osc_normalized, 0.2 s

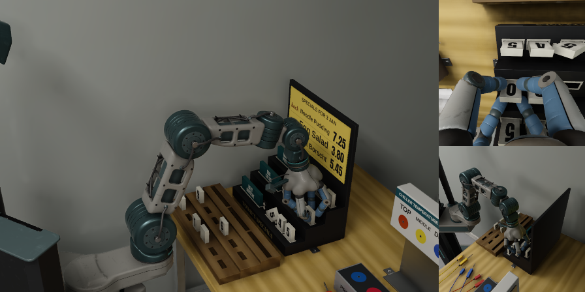R 532 -401 107, 15 -20 -97, 98 16 12, 29, tips 0 -24 157, 23 0 157, 0 24 157, -24 0 157. Base. Camera -805 -851 1101, 76 42 -49, 49 -87 0

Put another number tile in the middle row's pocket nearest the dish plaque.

[0.000, 0.000, 0.002, 0.000, 0.000, -0.007, 0.59, 0.000, -0.009, 0.000, 0.018, 0.000, 0.000, 0.000, 0.014, 0.000, -0.010, 0.000, 0.001, 0.000, 0.000, 0.000]
